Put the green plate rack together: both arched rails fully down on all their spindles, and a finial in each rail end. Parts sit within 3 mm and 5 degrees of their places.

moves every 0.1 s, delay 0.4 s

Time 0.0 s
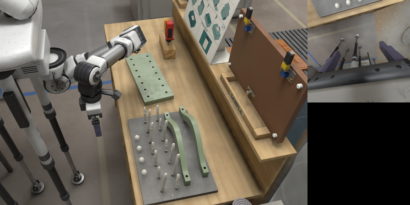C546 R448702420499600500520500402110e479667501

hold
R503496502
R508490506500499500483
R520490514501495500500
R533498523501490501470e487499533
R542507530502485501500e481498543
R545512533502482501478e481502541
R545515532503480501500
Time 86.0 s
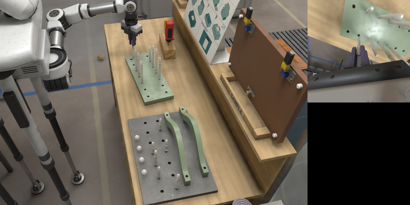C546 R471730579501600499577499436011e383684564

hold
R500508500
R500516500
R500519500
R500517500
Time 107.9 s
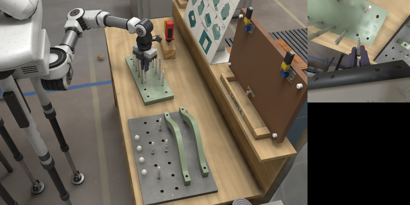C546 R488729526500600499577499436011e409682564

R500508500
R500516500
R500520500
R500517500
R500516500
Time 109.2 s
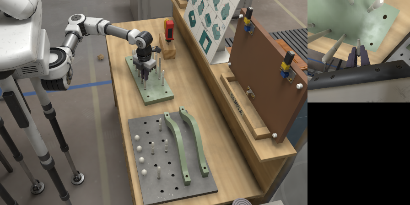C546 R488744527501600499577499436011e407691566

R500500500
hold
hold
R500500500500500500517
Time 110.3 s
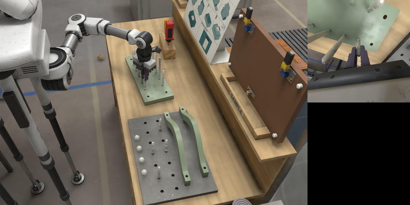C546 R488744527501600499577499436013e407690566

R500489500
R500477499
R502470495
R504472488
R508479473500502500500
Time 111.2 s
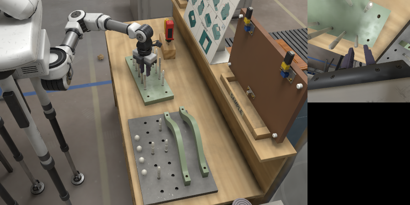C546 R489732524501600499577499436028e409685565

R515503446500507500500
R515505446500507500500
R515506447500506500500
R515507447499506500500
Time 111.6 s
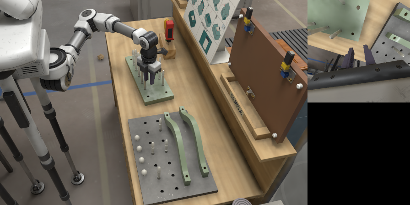C546 R496731501500600499571499430028e428681560

R514508447499507500500
R514511449500506500500
R513513453500505500500
R509516466
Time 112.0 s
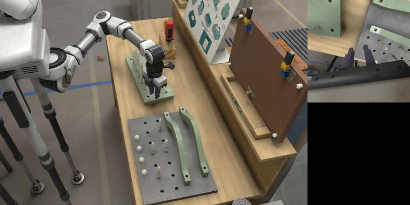C546 R502733480500600499564500423028e446680550

R505516481
R502511494
hold
R500501500
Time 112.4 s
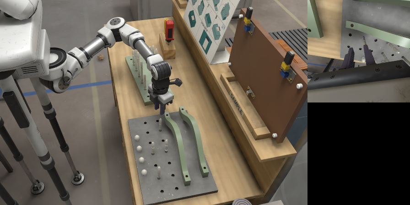C546 R507738461499600499559500419028e461682538

hold
hold
R500507500
R499515500
R499523500
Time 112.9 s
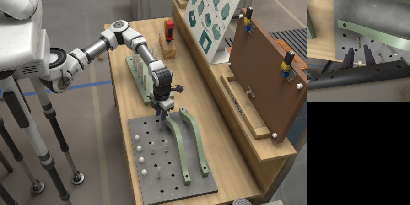C546 R507741460499600499559499419028e462683537

R500526500
R500524500
R500518500
R500510500
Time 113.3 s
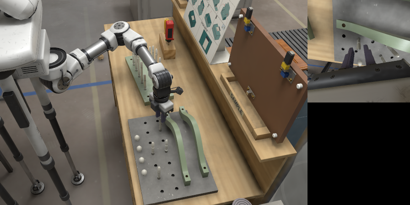C546 R507745460499600499559499419028e463684538

hold
hold
R500500500500500500472
hold
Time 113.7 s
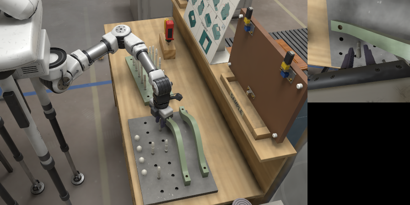C546 R507753460499600499559499419028e463689538

hold
hold
hold
hold
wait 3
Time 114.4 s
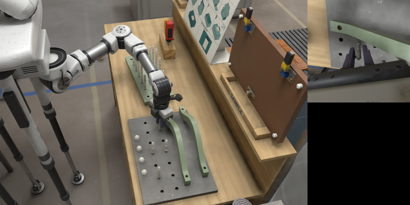C546 R507754460499600499559499419015e463689538

hold
R500488501
R500476504
R499469518
R496470533
R495471546500499500500
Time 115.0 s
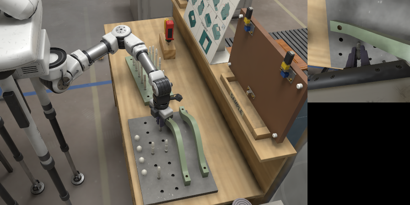C546 R507753460499600499559499419011e463689538

R494472551500498500500
R494473553500497500500
R494475554500497500500
R494476555500497500500
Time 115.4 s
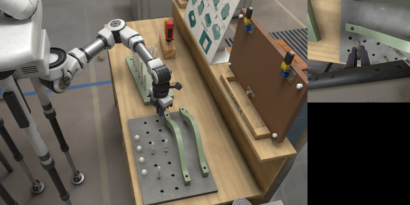C546 R506740471500600499559499419011e454683545

R494477555501497500500
R494477555501497500500
R494477555500497500500
R494477556500497501500
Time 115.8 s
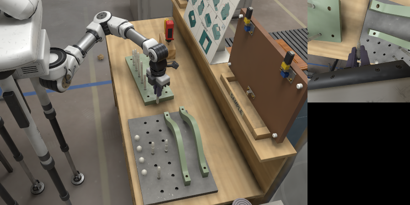C546 R504731490500600498562498421011e442680553

R494478556500497501500
R493478555501497500500e471489505
R493479555501497500500e472482502
R493480556501497500500e476483500
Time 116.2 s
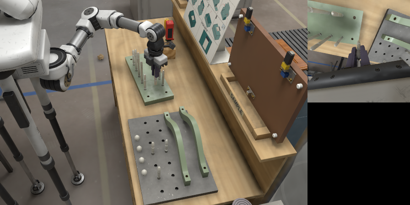C546 R501722512501600498565498424011e427678559

R494481557500497500500
R493484557500497500500
R493486557500497500500
R493489558501497500500
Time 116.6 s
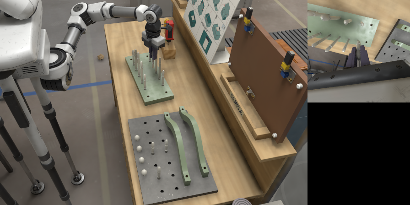C546 R498713534501600499568499427011e416674561

R493493559501497500500
R493500558501497500500
R492507558500497500500
R493516555500497500500
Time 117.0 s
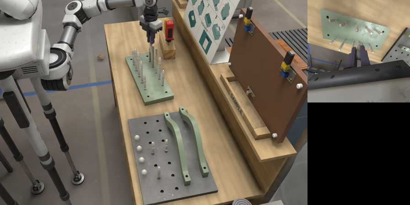C546 R495706560501600498571498430011e409672562

R494526551501497500500
R495538543501497500500
R496547534
R497554523501498500500
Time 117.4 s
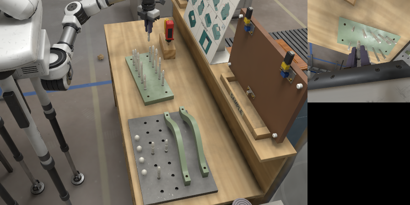C546 R492706581502600498574498432011e408673562

R499556514
R499548507
R500536503
R500520501
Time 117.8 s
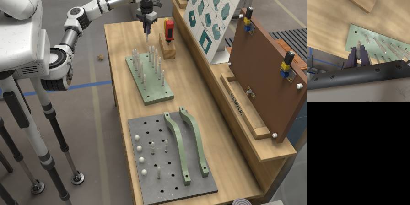C546 R490722597502600498576498435011e409680564

hold
hold
hold
hold
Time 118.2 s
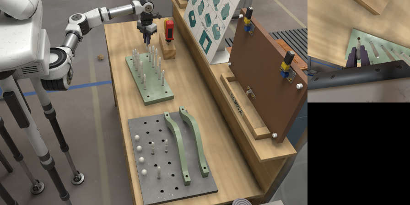C546 R490740600502600499577498436011e408690565

R500508500
R500516500
R500520499
R500518499
R499517500
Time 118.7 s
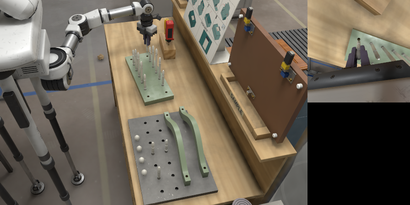C546 R490741600502600499577498436011e407691566

R499517501
R500517500
R500520500
R500515500
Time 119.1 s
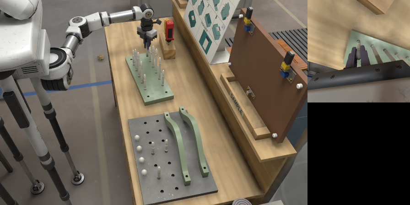C546 R490748600502600499577498436011e407694566

R500508500
R500505500
R500501500499500501500
hold
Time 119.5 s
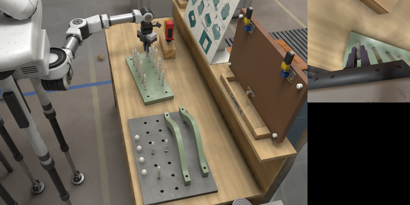C546 R490752600502600499577498436011e407697566

hold
hold
R500500500500500500517
hold
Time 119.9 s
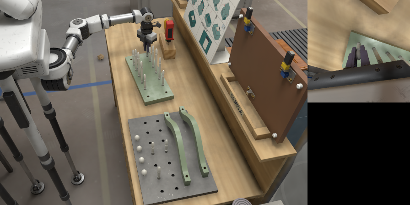C546 R490752600502600499577498436011e407697566

hold
hold
hold
hold
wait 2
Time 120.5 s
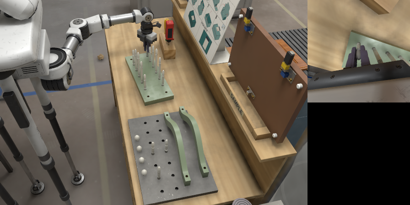C546 R490752600502600499577498436025e407697566

R500487500
R500472500
R501455498
R502448494
R504446483
R504452470
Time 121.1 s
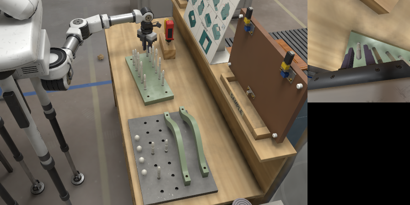C546 R490751600502600499577498436028e407696566

R506461458
R507470451
R508478446
R508483444
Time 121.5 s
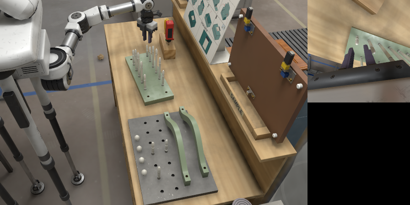C546 R491729596502600499577498436028e407683565

R508487443
R508490441
R508493441
R509494441
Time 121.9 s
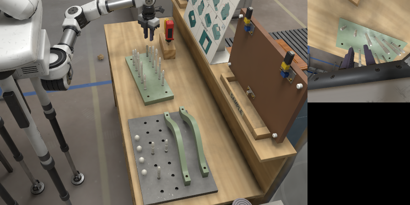C546 R493719579501600499577499436028e407679564

R509496441
R508498441
R508499440
R508500441
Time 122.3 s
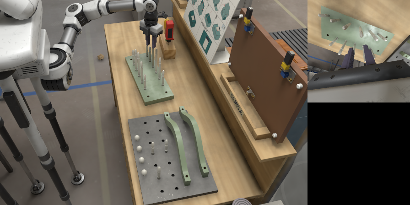C546 R497714552501600499577499436028e411674562

R508501441
R508502441
R509502440
R508503440
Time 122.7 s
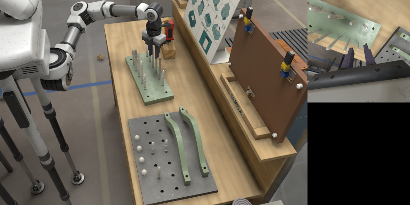C546 R500713531500600499577499436028e417672560

R508504441
R508505441e535490478
R508506441
R508506441
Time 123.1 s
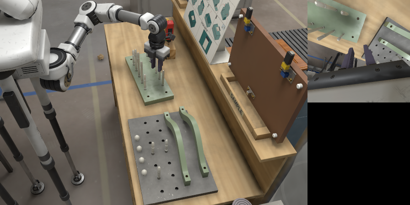C546 R503714507500600499577499436028e429669556

R508508441e543511472
R508510441e543514470
R507513441e540510466
R508514443e535503463
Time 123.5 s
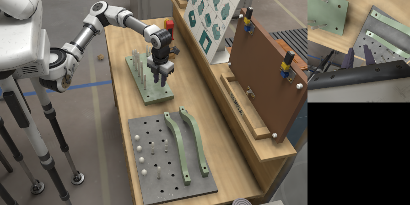C546 R507716480500600499577500436028e447665544

R507517443e533504461
R507522446e531507460
R506530450500500499500e528512463
R505536458
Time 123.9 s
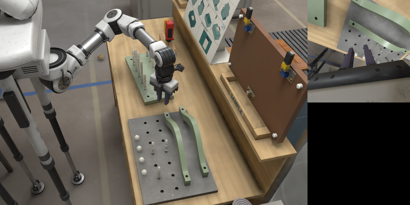C546 R510720460499600499577500436028e460668534

R503536472
R502531487
R500519497
hold
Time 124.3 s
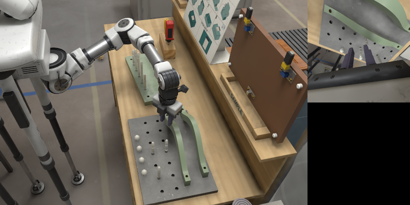C546 R513730436499600499577500436028e475673515

hold
hold
hold
R501507500
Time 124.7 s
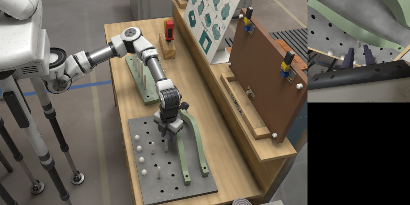C546 R514741430500600499577499436028e478677513

R500515500
R500524500
R500526499
R500524499
R500518500
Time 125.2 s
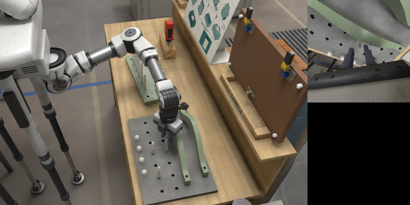C546 R514742431500600499577499436028e478678513

R500510501
hold
R500500500
R500500500500500500472
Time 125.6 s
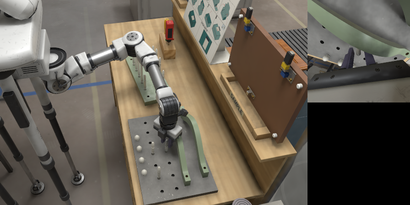C546 R514751430500600499577499436028e479682513

hold
hold
hold
hold
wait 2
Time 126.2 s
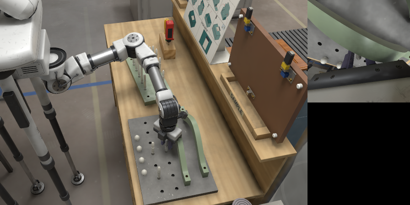C546 R514754430500600499577499436027e479683513

hold
R500488500
R500474501
R499459505
R498451510
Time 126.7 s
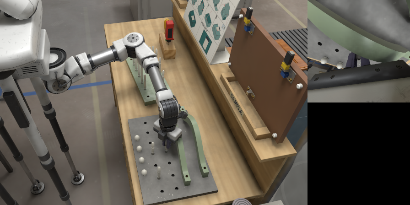C546 R514754430500600499577499436011e479683513

R496448519
R493451527
R490457535
R489461540
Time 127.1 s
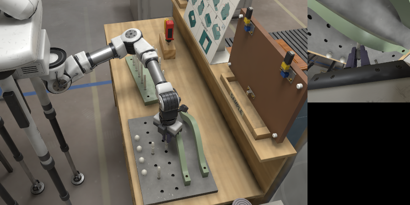C546 R513742432500600499577499436011e478679514

R488466545
R487470548
R486475550500499501500
R486478550
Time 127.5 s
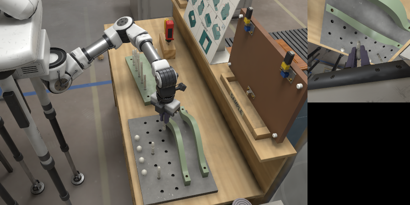C546 R509721445500600498577499436011e468668525

R485480552
R485482553
R485484553
R485486554
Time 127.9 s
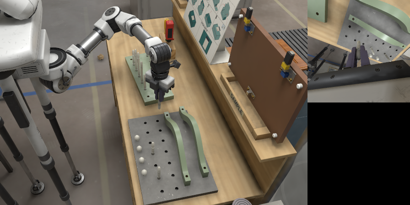C546 R505712462500600498577499436011e457665536

R485488554
R485489554
R485490554
R484490555e454494513
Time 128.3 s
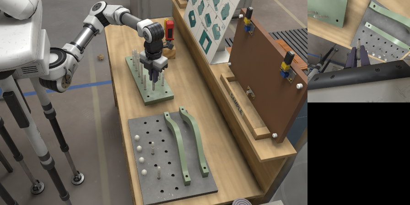C546 R498704486500600498577499436011e438666551

R484491556e454492510
R484492556501500500500e457496508
R484495555e459494504
R484497555e461496503
